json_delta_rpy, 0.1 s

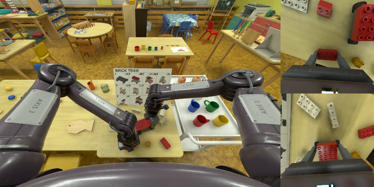R 399 -73 49, 0 1 -100, -93 -36 -1, 75. L 256 57 18, 0 0 -100, 27 -96 0, 63. Base. Head -1 50. Camera 133 -1 668, 64 -1 -77, -1 -100 0

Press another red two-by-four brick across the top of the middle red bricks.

{"right": {"position": {"x": -0.1, "y": 0.0, "z": 3.4}}, "left": {"position": {"x": -0.2, "y": -0.7, "z": 0.0}, "rotation": {"roll": 0.0, "pitch": -0.5, "yaw": 0.0}, "grip": 0.48}}
